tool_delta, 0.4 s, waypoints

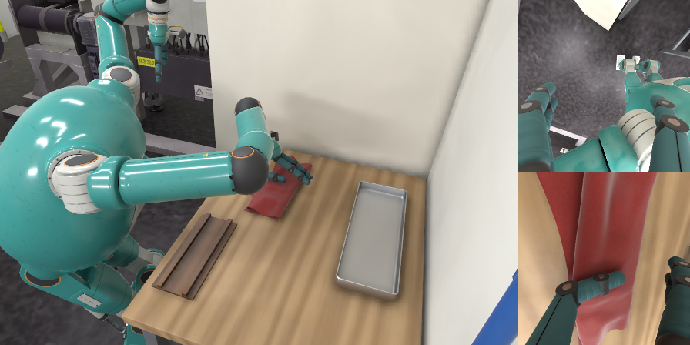R 66 695 869, 38 91 -16, 85 -41 -34, 57, tips 0 17 127, 12 91 138, -12 91 138. L -312 484 1187, -10 99 -2, 14 -1 -99, 126, tips 0 75 145, 12 -74 147, -12 -74 147. Base. Camera 1583, 1 60 80, 100 -1 0

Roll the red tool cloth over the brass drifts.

R506542487501500500503t500498502i500500500m500500500 L500500500500502500500 B500500500
